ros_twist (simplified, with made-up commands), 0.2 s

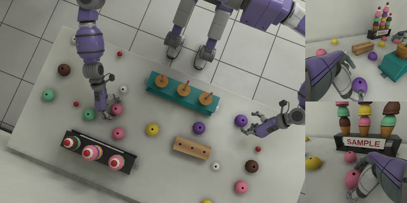R 602 -208 760, 0 57 -82, 100 0 0, 66, tips 15 6 124, 24 87 126, 7 87 126, -10 40 66. L 444 355 815, -15 -55 -82, -96 26 0, 44, tips 15 -6 120, 15 -88 121, 7 -44 74, -10 -40 66. Base. Camera 695 16 2256, -12 -5 -99, -37 93 0

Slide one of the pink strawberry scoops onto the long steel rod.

right_twist: {linear: {x: 0.000, y: 0.000, z: 0.000}, angular: {x: 0.00, y: 0.00, z: 0.00}}
right_gripper: {position: 0.061}
right_thumb: {thumb_x: -0.001, thumb_y: 0.015, thumb_z: 0.000}
right_index: {index_x: 0.000, index_y: -0.014, index_z: 0.000}
right_middle: {middle_x: 0.000, middle_y: -0.021, middle_z: 0.000}
right_ring: {ring_x: 0.000, ring_y: 0.000, ring_z: 0.000}
left_twist: {linear: {x: 0.000, y: 0.000, z: 0.000}, angular: {x: 0.00, y: 0.00, z: 0.00}}
left_gripper: {position: 0.044}
left_thumb: {thumb_x: 0.000, thumb_y: 0.000, thumb_z: 0.000}
left_index: {index_x: 0.000, index_y: 0.000, index_z: 0.000}
left_middle: {middle_x: 0.000, middle_y: 0.000, middle_z: 0.000}
left_ring: {ring_x: 0.000, ring_y: 0.000, ring_z: 0.000}
cmd_vel: {linear: {x: 0.000, y: 0.000}, angular: {z: 0.00}}
